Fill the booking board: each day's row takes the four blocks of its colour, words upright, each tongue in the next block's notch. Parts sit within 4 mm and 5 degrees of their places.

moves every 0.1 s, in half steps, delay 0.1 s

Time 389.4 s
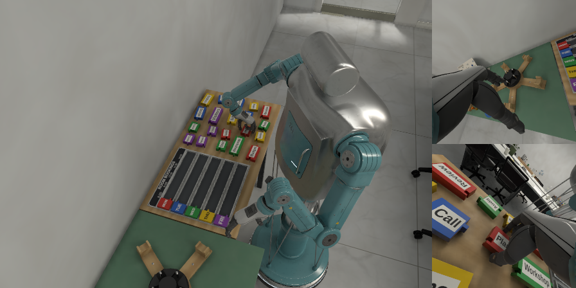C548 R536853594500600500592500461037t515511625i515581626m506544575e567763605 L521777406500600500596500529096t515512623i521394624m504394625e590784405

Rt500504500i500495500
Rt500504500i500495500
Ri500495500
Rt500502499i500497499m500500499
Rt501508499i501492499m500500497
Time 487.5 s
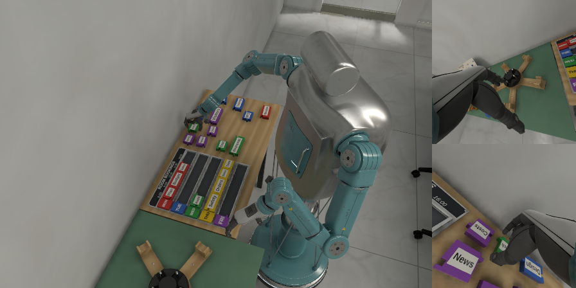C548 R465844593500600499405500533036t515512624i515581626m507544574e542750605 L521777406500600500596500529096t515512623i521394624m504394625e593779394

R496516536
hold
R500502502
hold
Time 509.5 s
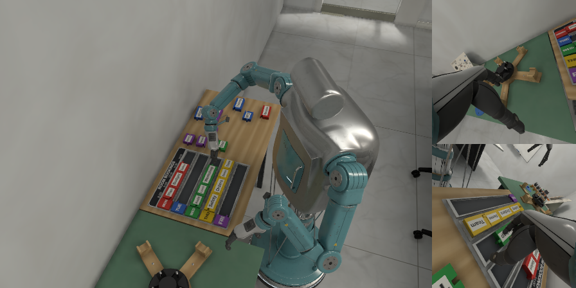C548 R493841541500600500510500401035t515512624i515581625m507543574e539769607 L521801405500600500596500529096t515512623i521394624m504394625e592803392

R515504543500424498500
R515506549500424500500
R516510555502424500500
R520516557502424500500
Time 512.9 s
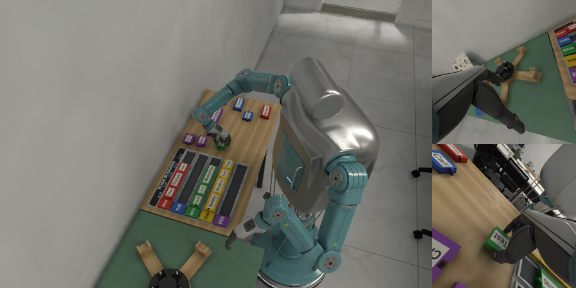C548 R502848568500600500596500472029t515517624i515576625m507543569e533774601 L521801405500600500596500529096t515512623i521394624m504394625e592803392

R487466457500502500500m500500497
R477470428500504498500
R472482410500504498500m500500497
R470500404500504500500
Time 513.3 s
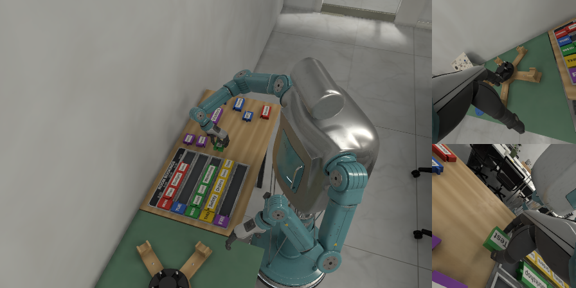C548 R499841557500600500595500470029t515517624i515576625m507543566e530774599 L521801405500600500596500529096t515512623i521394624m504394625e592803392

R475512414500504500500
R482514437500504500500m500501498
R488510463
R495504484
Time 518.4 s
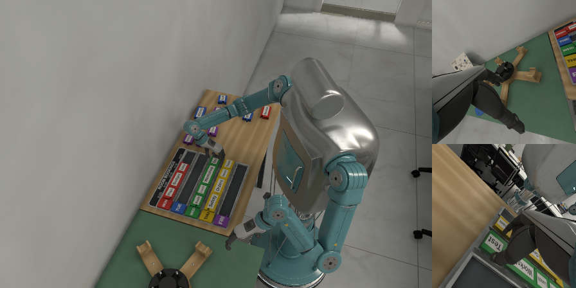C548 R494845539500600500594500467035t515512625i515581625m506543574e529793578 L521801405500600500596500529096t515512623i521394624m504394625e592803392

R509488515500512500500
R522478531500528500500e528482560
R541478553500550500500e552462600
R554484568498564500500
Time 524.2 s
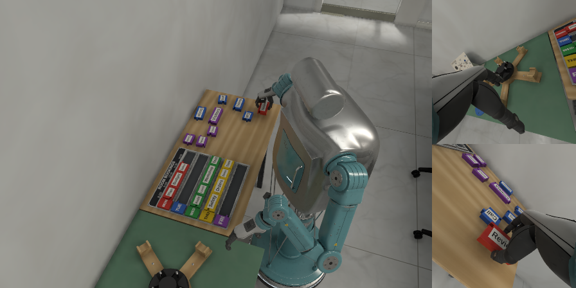C548 R557842629500600500404500527028t515517624i515576625m507543566e625786571 L521801405500600500596500529096t515512623i521394624m504394625e592803392

R370488470m500500497e446538533
R368496467e432542534
R368500463e422546529
R368498457500502502500m500501499
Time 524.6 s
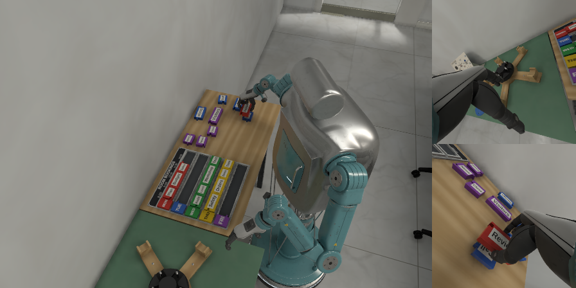C548 R533841624500600500404500527028t515517624i515576625m507543564e616792576 L521801405500600500596500529096t515512623i521394624m504394625e592803392

R371498454
R373498450500502500500
R375500444
R378500438
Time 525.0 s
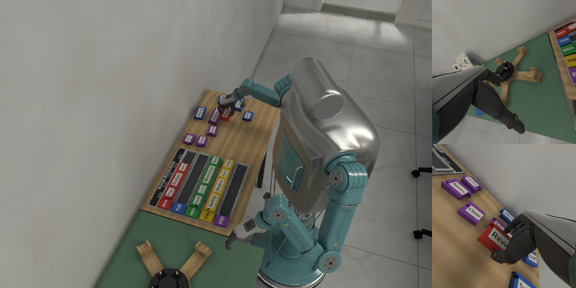C548 R505841614500600500404500529029t515517624i515576625m507544563e597801580 L521801405500600500596500529096t515512623i521394624m504394625e592803392

R382500430500502502500
R387498425
R393498415500502500500e402524464
R402500405
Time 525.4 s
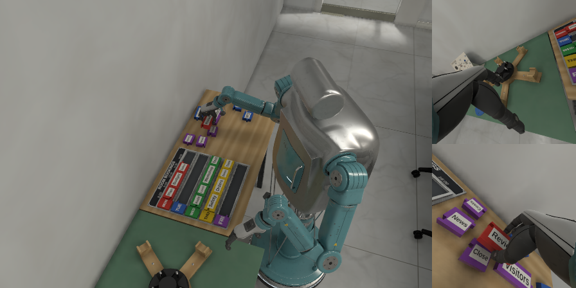C548 R481841599500600500405500530029t515517624i515576625m507544563e576807579 L521801405500600500596500529096t515512623i521394624m504394625e592803392

R413500394500502500500
R427500387
R444502378500502502500
R460504371 L500500500
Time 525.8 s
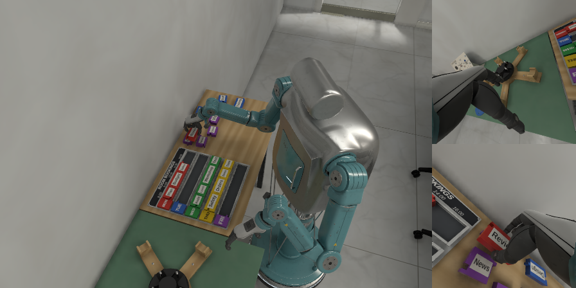C548 R462841573500600500405500531029t515517624i515576625m507544563e555811565 L521801405500600500596500529096t515512623i521394624m504394625e592803392

R478510376e477506450
R491514391500502500500e487502477
R501514420e494500494
R503510448e498500494
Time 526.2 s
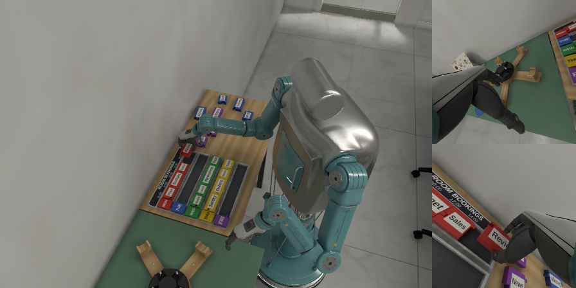C548 R459843552500600501405500533029t515517624i515576625m507544563e552811558 L521801405500600500596500529096t515512623i521394624m504394625e592803392

R504506476
hold
R500500500
hold
hold
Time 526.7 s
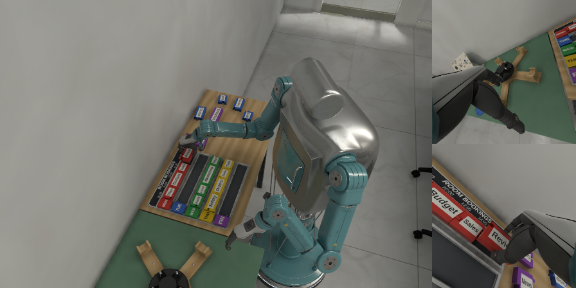C548 R459844547500600500405500533029t515517624i515576625m507544563e552811557 L521801405500600500596500529096t515512623i521394624m504394625e592803392

hold
R502502500498498500500
R502506500
R502510500
R500512500
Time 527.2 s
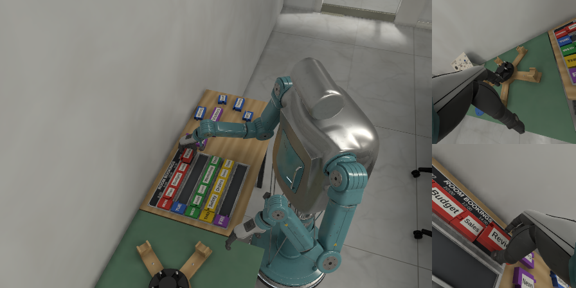C548 R460845547500600499405500532029t515517624i515576625m507544563e552811557 L521801405500600500596500529096t515512623i521394624m504394625e592803392

R500512500
R500510500
R500510500
R500512498
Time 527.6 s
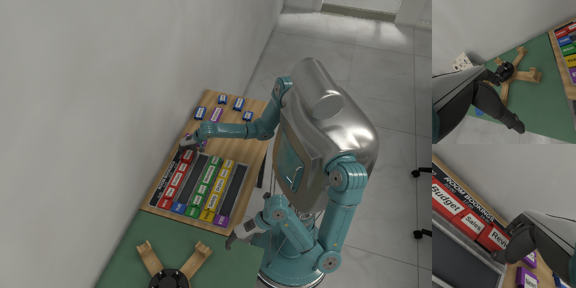C548 R460847547500600499405500532029t515517624i515576625m507544563e553812557 L521801405500600500596500529096t515512623i521394624m504394625e592803392

R498512498
R498512498
R498510500500500502500e501498508
R500512500t499516497i502484497m500501500e501498514
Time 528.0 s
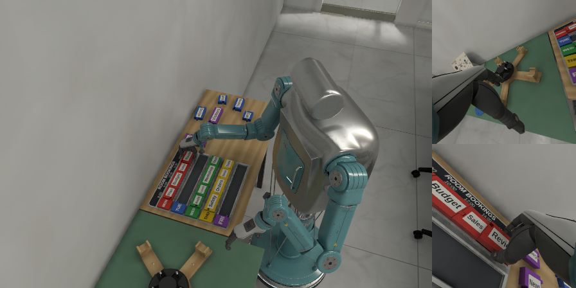C548 R459850547500600499405500532029t515517624i515576625m507544563e553812556 L521801405500600500596500529096t515512623i521394624m504394625e592803392

hold
hold
hold
R500502500t501514498i502487498
Rt500506499i501494499
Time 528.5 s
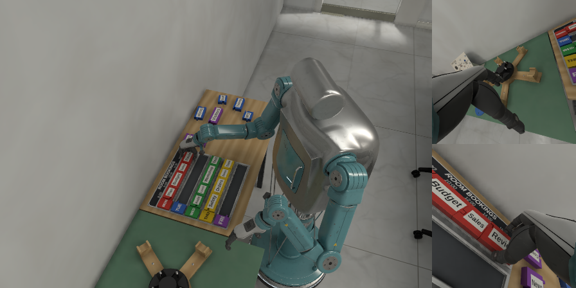C548 R459851547500600499405500532029t515517624i515576625m507545563e553812558 L521801405500600500596500529096t515512623i521394624m504394625e592803392

Rt500499500i500501500
Rt500499500
Rt500498500i500502500
Rt500498500i500502500
Rt500498500i500503500
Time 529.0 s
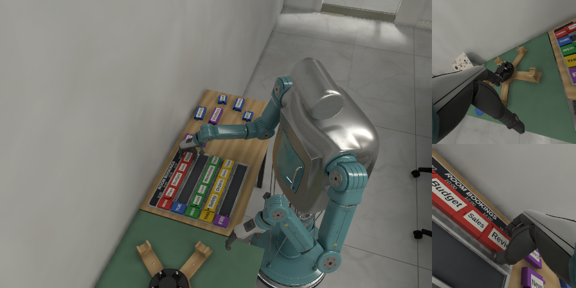C548 R459851547500600499405500532032t515515624i515578625m507545563e553812558 L521801405500600500596500529096t515512623i521394624m504394625e592803392

Rt500498500
R500498500t500498500i500502500
R500482500
R502460502
R509454515t501500500m500499503
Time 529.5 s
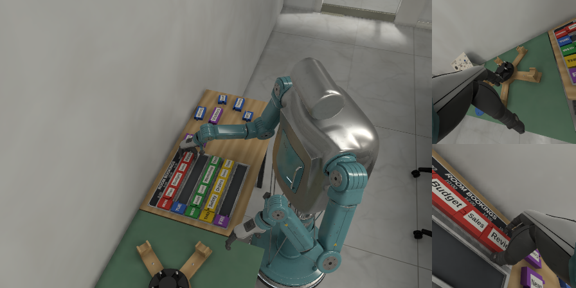C548 R459849547500600499405500532036t515512624i515581625m507545563e553811558 L521801405500600500596500529096t515512623i521394624m504394625e592803392

R520462531t500501500m500498507
R538474559m500498507
R555484584m500499507
R566492600500498498500m500500505
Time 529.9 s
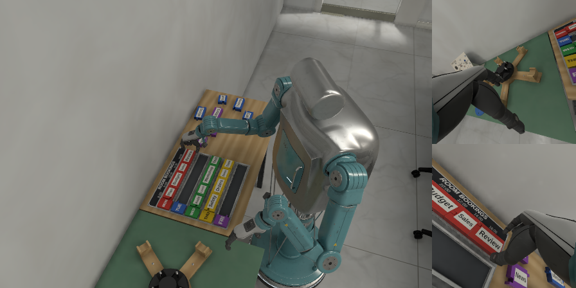C548 R464842553499600499405500532035t515513624i515581625m507543569e556811563 L521801405500600500596500529096t515512623i521394624m504394625e592803392

R570496603
R568498603
R568500603
R567500605
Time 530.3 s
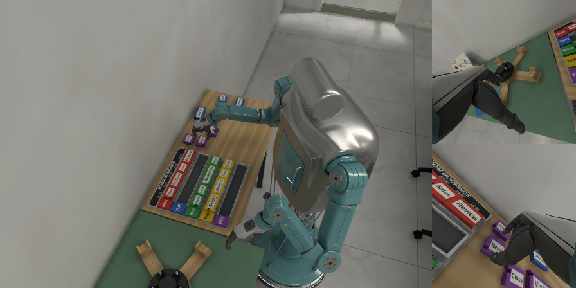C548 R478841574500600499405500531035t515513624i515581625m507543574e572808576 L521801405500600500596500529096t515512623i521394624m504394625e592803392

R570500603
R570500603502498500500
R570502603
R567502605
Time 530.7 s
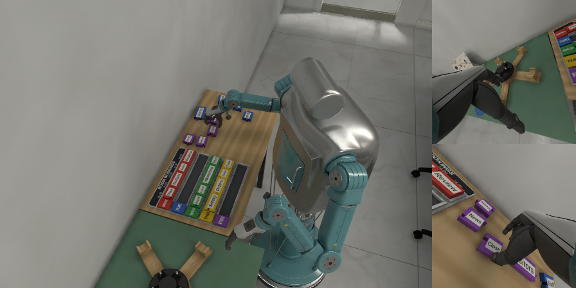C548 R494840599500600500405500530035t515513624i515581625m507543574e591798588 L521801405500600500596500529096t515512623i521394624m504394625e592803392

R567500605
R568500603
R570502603
R570506603
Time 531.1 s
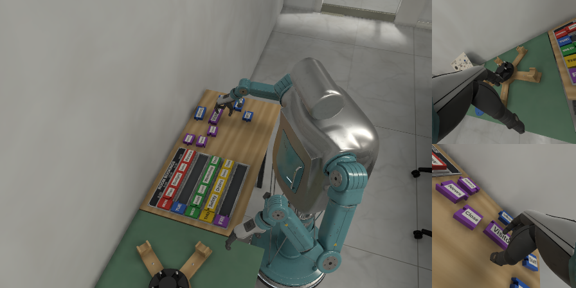C548 R507840618500600500405500530035t515513624i515581625m507543574e600791592 L521801405500600500596500529096t515512623i521394624m504394625e592803392

R568512603500498500500
R562522594
R555528584
R540526561
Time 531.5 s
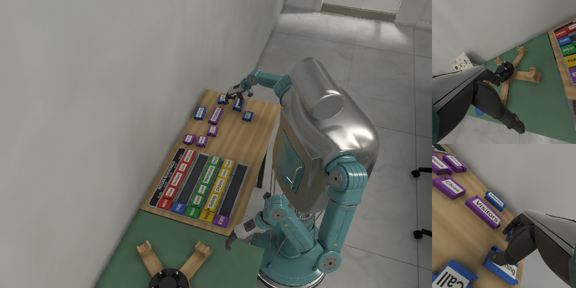C548 R523844641500600499404500529035t515513624i515581625m507543574e605782598 L521801405500600500596500529096t515512623i521394624m504394625e592803392

R527520540
R513512521
R506504506
R500500500
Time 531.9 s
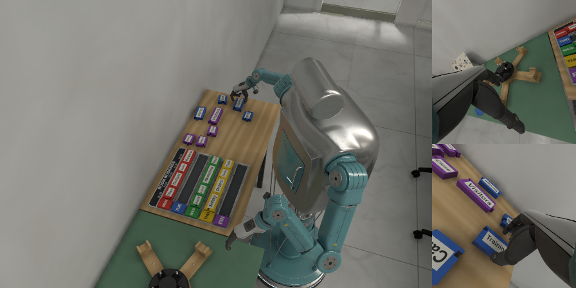C548 R528847649500600499404500529035t515513624i515581625m507543574e604782598 L521801405500600500596500529096t515512623i521394624m504394625e592803392

hold
hold
R500508496
R500514494
R500518496
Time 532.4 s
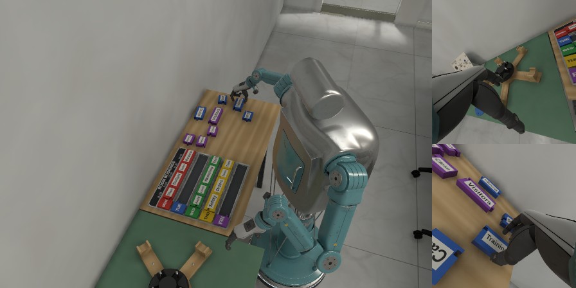C548 R528848648500600500404500529035t515513624i515581625m507543574e603783598 L521801405500600500596500529096t515512623i521394624m504394625e592803392

R500520498
R500520500
R500516500
R500510500
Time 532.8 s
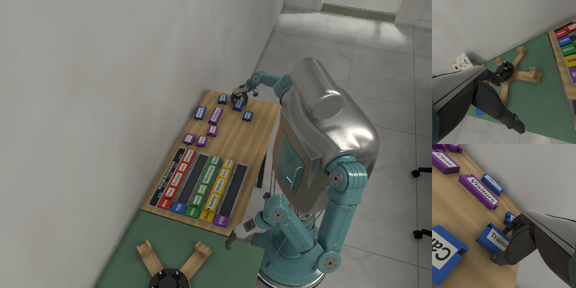C548 R528852648500600500404500529035t515513624i515581625m507543574e602785597 L521801405500600500596500529096t515512623i521394624m504394625e592803392

hold
hold
hold
Rt500505500i500495500
hold
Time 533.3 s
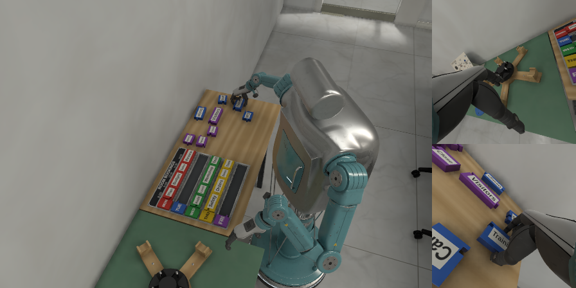C548 R528853648500600500404500529035t515513624i515581625m507543574e602785597 L521801405500600500596500529096t515512623i521394624m504394625e592803392

Ri500495500
Rt501501500i501498500
Rt501507499i501492499m500500499
Rt501513498i502487498m500500497
R500486500t501515498i502485498
R498464500t501516498i502484498m500500497
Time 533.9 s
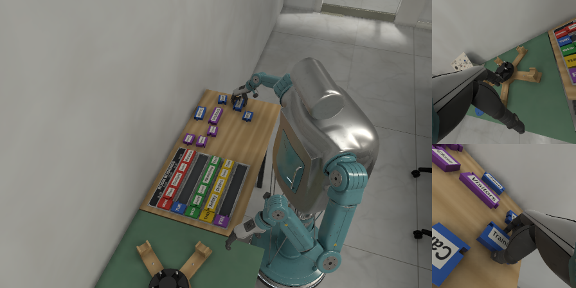C548 R528853648500600500404500529029t515517624i515577625m507543572e602785597 L521801405500600500596500529096t515512623i521394624m504394625e592803392

R495452492m500500497
R490452475m500500497
R477462446i501485497m500500497
R462472413
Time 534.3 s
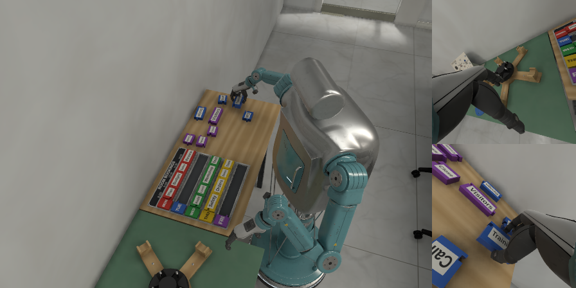C548 R525843642500600500404500529028t515517624i516576626m507543568e606781597 L521801405500600500596500529096t515512623i521394624m504394625e592803392

R451482389500502500500m500500497
R448492378
R448498378e486550461
R448500378m500501498e475556458
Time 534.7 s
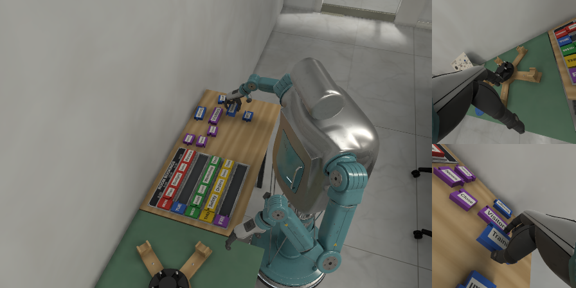C548 R515841618500600500405500530028t515517624i516576625m507543565e607788591 L521801405500600500596500529096t515512623i521394624m504394625e592803392

R446500380
R446500380500500500500
R448500380
R448500378
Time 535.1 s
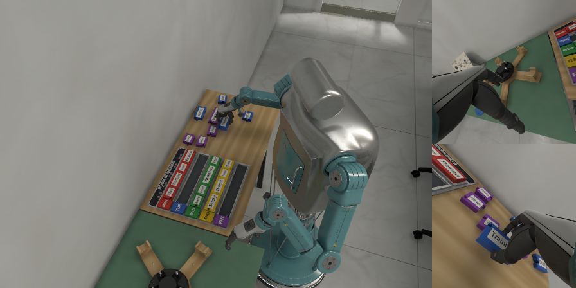C548 R505841596500600500405500530029t515517624i516576625m507544564e601797584 L521801405500600500596500529096t515512623i521394624m504394625e592803392

R448500378498502500500
R448500380
R446500380
R446500378e428526459
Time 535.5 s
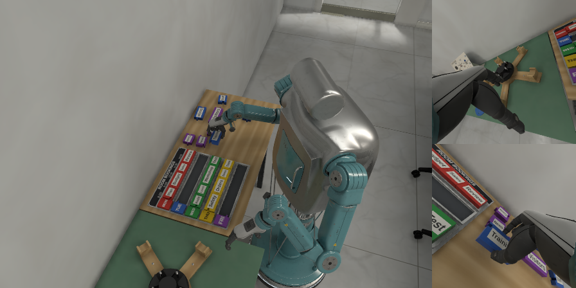C548 R494841571500600500405500531029t515517624i516576625m507544564e589807573 L521801405500600500596500529096t515512623i521394624m504394625e592803392

R448500378e424518467
R448500380500500500500e420514467
R448500378e414510464
R448500378e413506458
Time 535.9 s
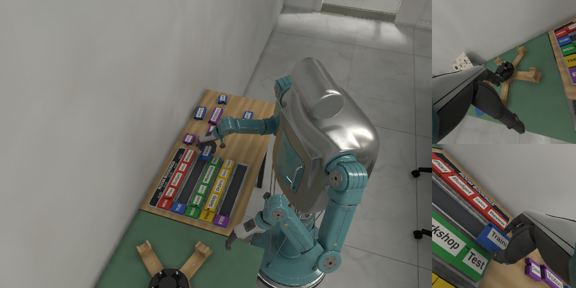C548 R482841545500600500405500532029t515517624i516576625m507544564e573812564 L521801405500600500596500529096t515512623i521394624m504394625e592803392

R448500380e411498456
R448500378e405490456
R448500378e403480456
R448504378498502500500e399472455
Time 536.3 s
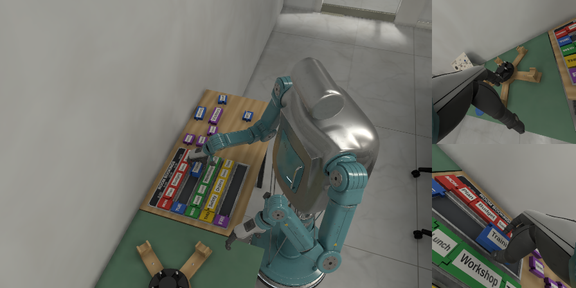C548 R469841516500600500405500531029t515517624i516576625m507544564e549811553 L521801405500600500596500529096t515512623i521394624m504394625e592803392

R451508385e401462456
R455512397e413460452
R463512417e443466448
R476510442e471478454
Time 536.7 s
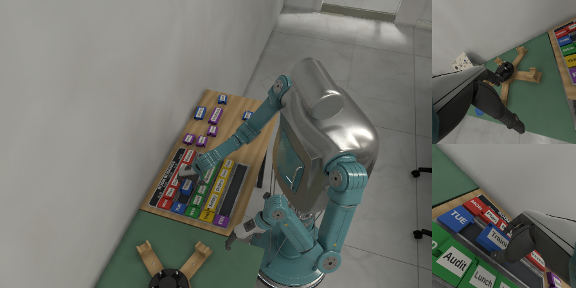C548 R461843497500600501406500533029t515517624i516576625m507544564e533805545 L521801405500600500596500529096t515512623i521394624m504394625e592803392

R488506467e488490469
R495504486e495498488
R498502496500500502500
R500500500
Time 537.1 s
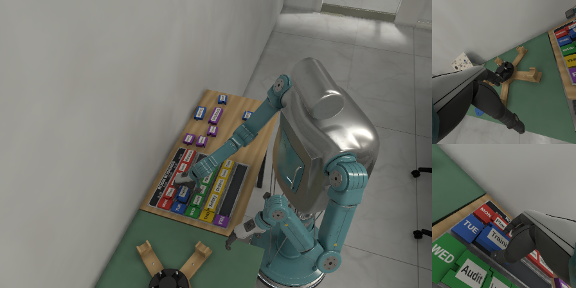C548 R458844490500600500405500533029t515517624i516576625m507544564e529802538 L521801405500600500596500529096t515512623i521394624m504394625e592803392

hold
hold
R500504500
R500510500
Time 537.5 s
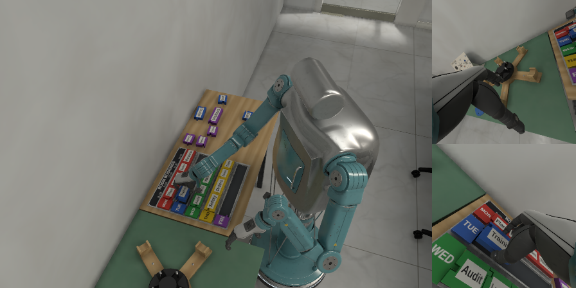C548 R458844490500600500405500533029t515517624i516576625m507544564e529802538 L521801405500600500596500529096t515512623i521394624m504394625e592803392

R502512500500500502500
R502512502
R500512502
R500512500
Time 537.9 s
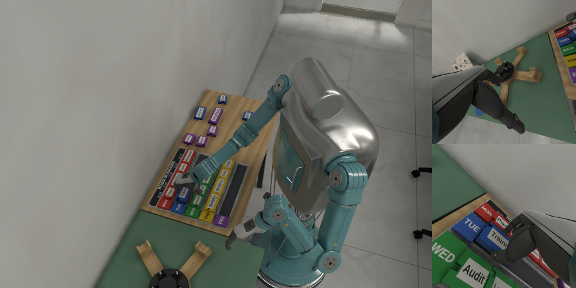C548 R458847491499600500405499533029t515517624i516576625m507544564e530802539 L521801405500600500596500529096t515512623i521394624m504394625e592803392

R500510498
R500508498
R500506500
R500508500
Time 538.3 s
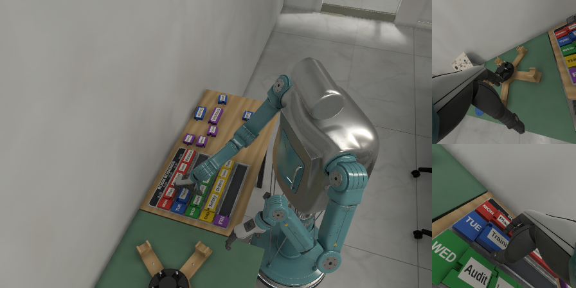C548 R458849490499600500405499533029t515517624i516576625m507544564e530803538 L521801405500600500596500529096t515512623i521394624m504394625e592803392

R500510500
R500510498
R500508500
R500504500
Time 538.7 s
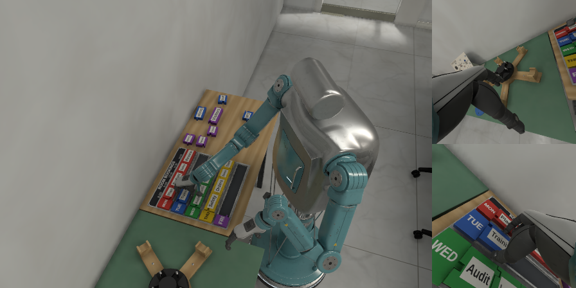C548 R458851490499600500405499533029t515517624i516576625m507544564e531803538 L521801405500600500596500529096t515512623i521394624m504394625e592803392

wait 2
Rt501511498i500490498
Rt500503500i500497500
Rt500499500i500501500
Rt500498500i501501500
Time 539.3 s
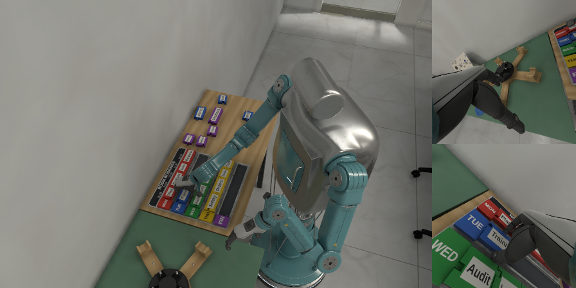C548 R458851490499600500405499533031t515516625i515577625m507544564e531803538 L521801405500600500596500529096t515512623i521394624m504394625e592803392

Rt500498500i500502500
Rt500498500i500502500
Rt500497500i500503500
Ri500502500
R500496500i500501500
R500474500
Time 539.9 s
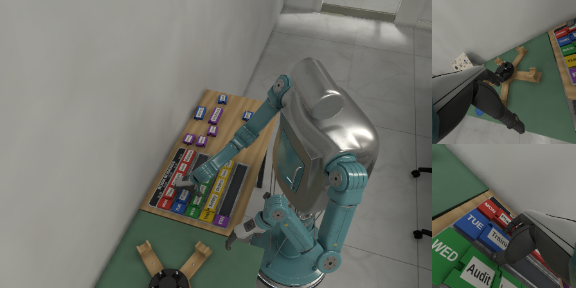C548 R458851490499600500405499533035t515513624i515581625m507544564e531803538 L521801405500600500596500529096t515512623i521394624m504394625e592803392

R502456504t500498500
R507456522500496500500t500499500m500499504
R515468547500490500500t500501500m500500506e500502564
R527480582500480500500m500500506e513506607
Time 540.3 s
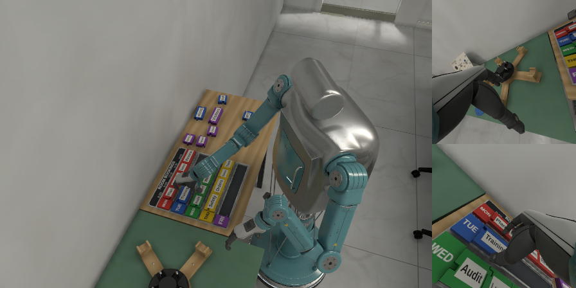C548 R459843493499600500405499531036t515511624i515581625m507544565e531803545 L521801405500600500596500529096t515512623i521394624m504394625e592803392

R537488611500472498500m500500506e531504636
R544494623500464498500m500500505e546492653
R546498623500458500500e545462665
R550500623500454500500e547434669
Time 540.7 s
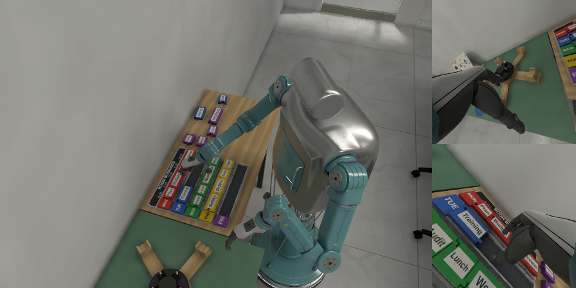C548 R466841513499600500401499513035t515512624i515581625m507544572e536803567 L521801405500600500596500529096t515512623i521394624m504394625e592803392

R554500622500450498500e550406664
R556500620502444498500
R559500618502438500500
R561500618500434498500
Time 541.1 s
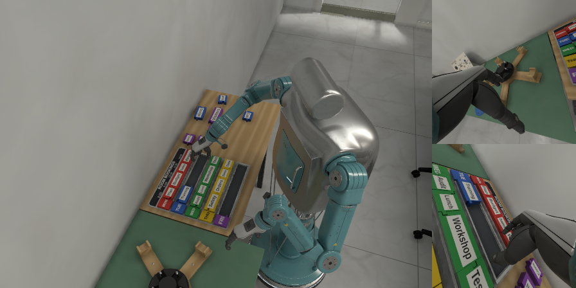C548 R479841541499600501404499471035t515512624i515581625m507544574e549776608 L521801405500600500596500529096t515512623i521394624m504394625e592803392

R563500614500430498500
R563498612500430498500
R561498608500428500500
R560498602500428500500
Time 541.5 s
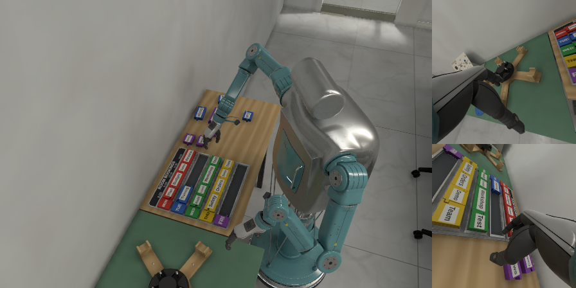C548 R491841562499600500426500433035t515512624i515581625m507544574e544743616 L521801406500600500596500529096t515512623i521394624m504394625e592803392

R560498596500426500500
R562500592502426498500
R564500588502426498500
R563500584502426496500
